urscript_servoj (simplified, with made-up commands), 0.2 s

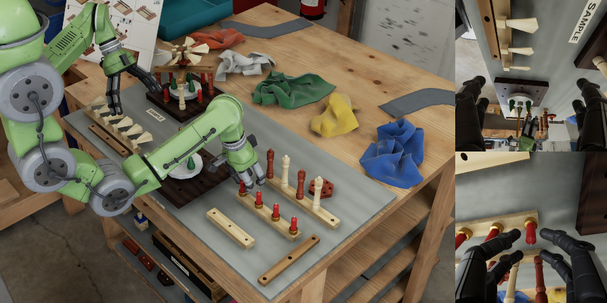R joints 9 -2 28 83 142 116 52, 540 -273 931, 26 -4 -97, 17 99 0, 26, tips 18 -22 147, 18 20 147, -18 20 147, -18 -20 147. L joints 10 -14 60 63 158 140 -48, 492 140 1008, 4 -50 -87, 100 9 0, 126, tips 18 74 147, 18 -74 147, -18 -74 147, -18 74 147. Torso joints 825. Base. Camera -177 -999 1885, 51 57 -64, 73 -68 -2
right: servoj([0.1633, -0.0414, 0.4945, 1.4550, 2.4726, 2.0160, 0.9061])
right: rq_move(202)
right: set_thumb([0.018, -0.022, 0.147])
right: set_index([0.018, 0.020, 0.147])
right: set_middle([-0.018, 0.020, 0.147])
right: set_ring([-0.018, -0.020, 0.147])
left: servoj([0.1684, -0.2479, 1.0553, 1.1062, 2.7514, 2.4497, -0.8407])
left: rq_move(0)
left: set_thumb([0.018, 0.074, 0.147])
left: set_index([0.018, -0.074, 0.147])
left: set_middle([-0.018, -0.074, 0.147])
left: set_ring([-0.018, 0.074, 0.147])
set_torso([0.825])
set_base([0.000, 0.000, 0.0000])

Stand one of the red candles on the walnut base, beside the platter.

right: rq_move(203)
right: set_thumb([0.018, -0.019, 0.147])
right: set_index([0.018, 0.019, 0.146])
right: set_middle([-0.018, 0.019, 0.147])
right: set_ring([-0.018, -0.019, 0.147])
set_base([0.000, 0.000, 0.0001])
